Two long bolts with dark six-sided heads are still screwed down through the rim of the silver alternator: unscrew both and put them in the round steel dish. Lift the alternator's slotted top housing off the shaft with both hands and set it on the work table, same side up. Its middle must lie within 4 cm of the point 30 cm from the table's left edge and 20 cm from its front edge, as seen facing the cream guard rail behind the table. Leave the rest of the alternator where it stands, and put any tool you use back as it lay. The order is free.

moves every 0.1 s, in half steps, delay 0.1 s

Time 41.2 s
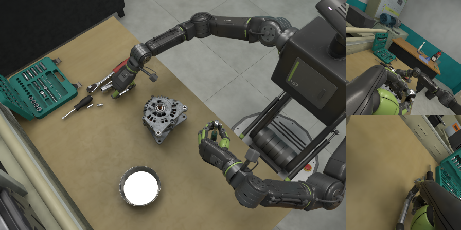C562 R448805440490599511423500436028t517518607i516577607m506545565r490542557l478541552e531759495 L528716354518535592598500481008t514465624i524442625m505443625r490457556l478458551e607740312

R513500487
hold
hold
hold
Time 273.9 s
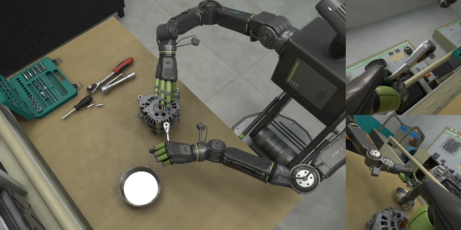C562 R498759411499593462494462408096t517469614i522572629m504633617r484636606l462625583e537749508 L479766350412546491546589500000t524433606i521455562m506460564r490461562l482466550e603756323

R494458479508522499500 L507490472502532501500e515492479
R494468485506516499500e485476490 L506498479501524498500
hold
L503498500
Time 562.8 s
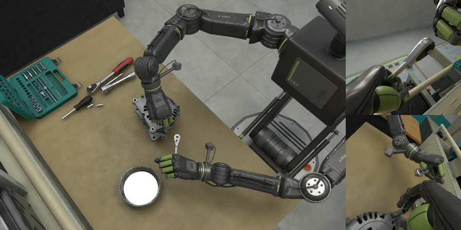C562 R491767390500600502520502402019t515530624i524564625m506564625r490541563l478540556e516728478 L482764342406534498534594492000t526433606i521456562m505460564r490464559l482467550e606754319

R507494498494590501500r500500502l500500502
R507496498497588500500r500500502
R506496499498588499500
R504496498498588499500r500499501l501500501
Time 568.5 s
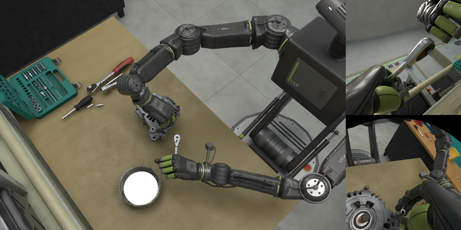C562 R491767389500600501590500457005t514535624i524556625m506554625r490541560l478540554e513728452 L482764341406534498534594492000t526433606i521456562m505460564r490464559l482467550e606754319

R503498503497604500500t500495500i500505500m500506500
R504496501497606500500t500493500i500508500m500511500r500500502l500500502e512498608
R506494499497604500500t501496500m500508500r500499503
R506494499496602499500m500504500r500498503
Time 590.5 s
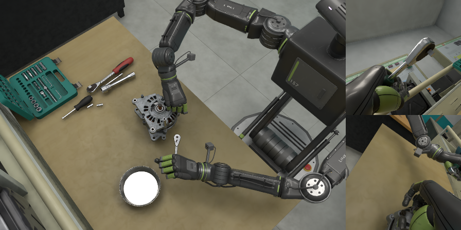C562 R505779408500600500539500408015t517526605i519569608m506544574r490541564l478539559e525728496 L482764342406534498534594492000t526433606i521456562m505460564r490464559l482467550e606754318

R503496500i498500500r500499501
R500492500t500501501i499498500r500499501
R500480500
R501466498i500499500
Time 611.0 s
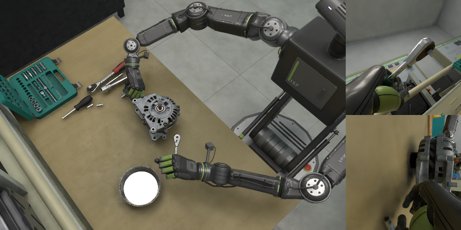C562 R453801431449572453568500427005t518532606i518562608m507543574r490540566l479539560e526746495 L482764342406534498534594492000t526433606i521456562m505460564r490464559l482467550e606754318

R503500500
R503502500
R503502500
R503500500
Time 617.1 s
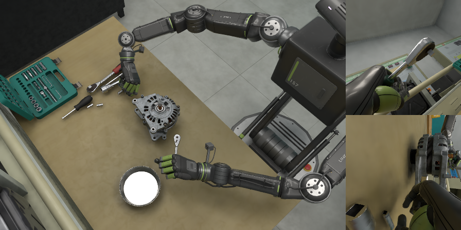C562 R448799438448573456564499423009t517530606i518564608m507544574r490540566l479539560e525746493 L482764341406534498534594492000t526433606i521456562m505460564r490464559l482467550e607754318

R495488506496546479500t496482508i497519507
R496490505495548481500t498488505
R496490505497548482500t500495502
R496490505498546480500
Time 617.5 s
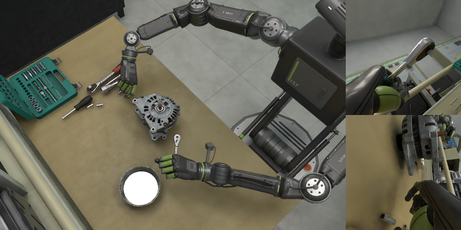C562 R446797439448581473533490406037t515511614i515583615m507544574r490540566l479539560e529743500 L482764342406534498534594492000t526433606i521456562m505460564r490464559l482467550e606754318

R496490505496546479500
R497492503496546479500
R497492503498546480500
R497494503497546482500e502480507
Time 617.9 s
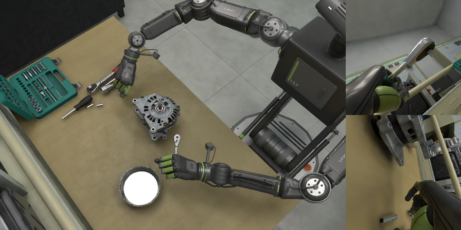C562 R445797441455589489497487401038t515511614i515583615m507544574r490540566l479539560e530739503 L482764342406534498534594492000t526433606i521456562m505460564r490464559l482467550e606754318

R499496502495548481500
R500498500496548479500
R502498501496546479500
R502500501496546479500
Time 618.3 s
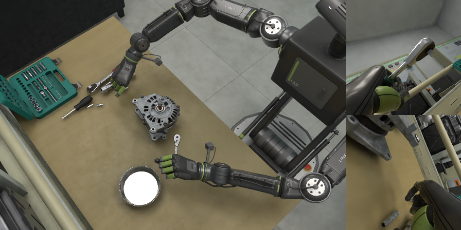C562 R445798442467594502461488409038t515511614i515583615m507544574r490540566l479539560e530736503 L482764342406534498534594492000t526433606i521456562m505460564r490464559l482467550e606754318

R502502501496548479500
R500502500496548479500
R500502500498546480500
R502502501498544480500
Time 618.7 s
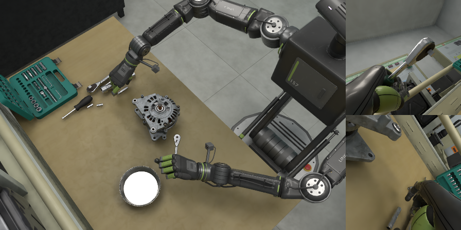C562 R445799443484598509431496428038t515511614i515583615m507544574r490540566l479539560e528736500 L482764342406534498534594492000t526433606i521456562m505460564r490464559l482467550e606754318

R502500501500528487500
hold
R503498500500502500500
hold
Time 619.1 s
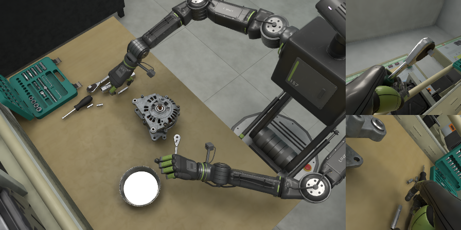C562 R445800443491599511422500437038t515511614i515583615m507544574r490540566l479539560e527736499 L482764342406534498534594492000t526433606i521456562m505460564r490464559l482467550e606754318

hold
hold
R504500501
R506502502
R506504502500502500500
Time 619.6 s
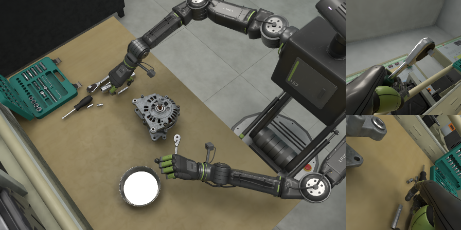C562 R446800444491599511422500437038t515511614i515583615m507544574r490540566l479539560e527736499 L482764342406534498534594492000t526433606i521456562m505460564r490464559l482467550e606754318

R506504499
R506504499500502500500
R504504501
R503504503
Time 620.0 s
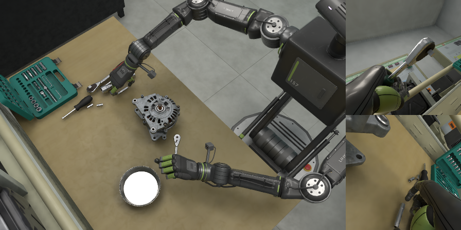C562 R446802444491599511421500439038t515511614i515583615m507544574r490540566l479539560e527737499 L482764341406534498534594492000t526433606i521456562m505460564r490464559l482467550e606754318

R504506501
R503506500
R503506500
R503504500
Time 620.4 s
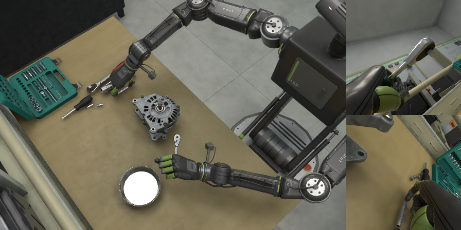C562 R446804444492599511421500439038t515511614i515583615m507544574r490540566l479539560e527737499 L482764342406534498534594492000t526433606i521456562m505460564r490464559l482467550e606754318

R503504500
R503496500
hold
hold
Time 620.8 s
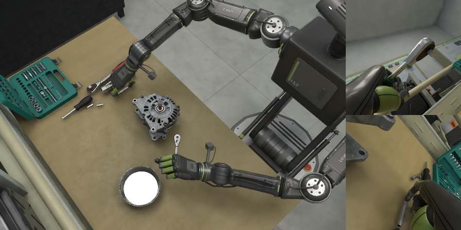C562 R446804444492599511421500439038t515510614i515583615m507544574r490540566l479539560e527737499 L482764342406534498534594492000t526433606i521456562m505460564r490464559l482467550e606754318

hold
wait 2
R504500498499502502500t500503495i500497495
R504502498t500503500i500497500
Rt500502497i500498497
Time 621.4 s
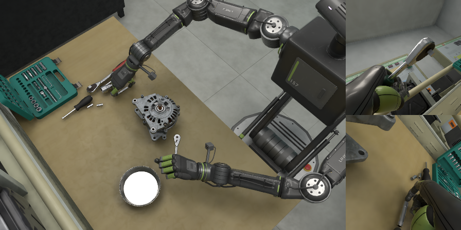C562 R446805444491599510421499439034t515513611i515581612m507544574r490540566l479539560e527738499 L482764342406534498534594492000t526433606i521456562m505460564r490464559l482467550e606754318

Rt500502500i501498500
Rt500506499i501494498m500500498r500500498l500501498
Rt500509498i501491498m500500497r500500497l501500497
Rt501507499i501493499m500500497r500500497l501501497
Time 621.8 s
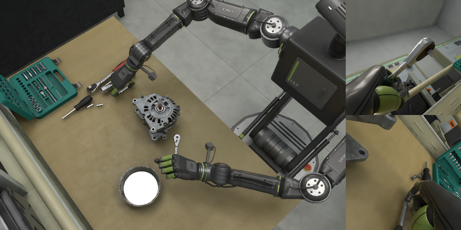C562 R446805444491599511420499439029t515516611i516577611m507544572r490540564l479539558e527738499 L482764342406534498534594492000t526433606i521456562m505460564r490464559l482467550e606754318

Ri501495499m500500497r500500497l501501497
Rt500504499i500497499m500500497r500500497
R503498500t500503499m500500497r500500497l500500498
R503500500t500502499i500498499m500500497r500500497l500500498
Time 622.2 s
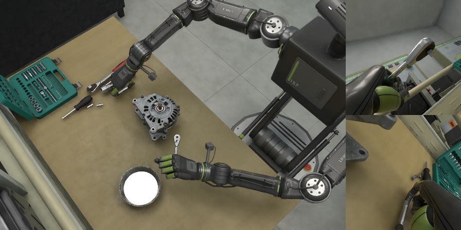C562 R446805444491599510421499439028t515517610i516577611m507544568r490540560l479540555e527738499 L482764342406534498534594492000t526433606i521456562m505460564r490464559l482467550e606754318

Rm500500497l500500498
Rm500500497r500501497l500501498
Ri500498499m500500497l500501498
Rt500501499m500501498
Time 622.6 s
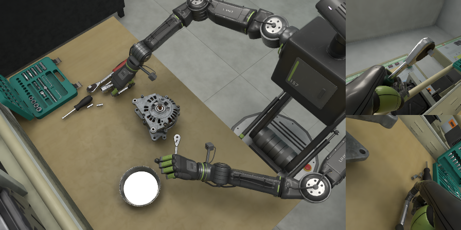C562 R446805444491599511420499439028t515517610i516577611m507544564r490541557l479541552e527738499 L482764342406534498534594492000t526433606i521456562m505460564r490464559l482467550e606754318

Ri500499499r499502499
hold
hold
R498494506
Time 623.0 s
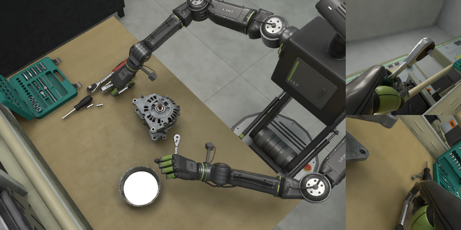C562 R446805444491599511421499439029t515516609i516577610m507545563r490543556l478541551e527738499 L482764342406534498534594492000t526433606i521456562m505460564r490464559l482467550e606754318

R494494513500498500500m500500501r500500501
R492494516500496500500
R493496515500494500500
R494498511
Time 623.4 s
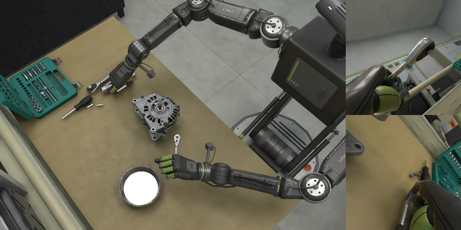C562 R444805447491599510422500437029t515516609i516577610m507545564r490542557l478541551e527738499 L482764342406534498534594492000t526433606i521456562m505460564r490464559l482467550e606754318

R496498507
R499498504
Rl500500501
hold
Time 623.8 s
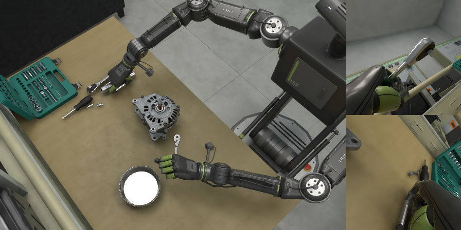C562 R443805448491599510423499437029t515516609i516577610m507545564r490543557l478541552e527738499 L482764342406534498534594492000t526433606i521456562m505460564r490464559l482467550e606754318

hold
R503492500t500501500i500499500
R503490500t501500500i500499500l500500499
R503488500t499499502i500502503
R503488500
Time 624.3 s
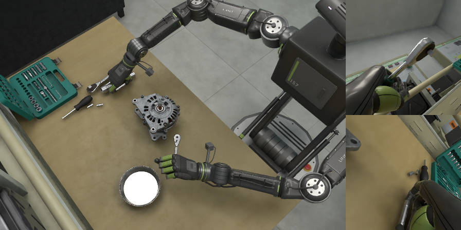C562 R444804448491599510423500437030t516516609i516577610m507545564r490543557l478541552e527738499 L482764342406534498534594492000t526433606i521456562m505460564r490464559l482467550e606754318

R503484500
R504480498t500499501l501500501
R504476498i500501500m500500502r500499502
R503474500t501498501i500502500m500499505r500498503l501499504
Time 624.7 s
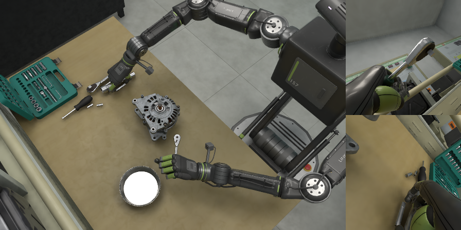C562 R444801448491599510423500437032t515515612i516579613m507545564r490543557l478541552e528737500 L482764342406534498534594492000t526433606i521456562m505460564r490464559l482467550e606754318

R504480501t500497500m500500506r500499503l500499503
Rt500497500i499502500m500500506l501497503
Rt500498500m500500505r500500502l501498503
Rr500500502
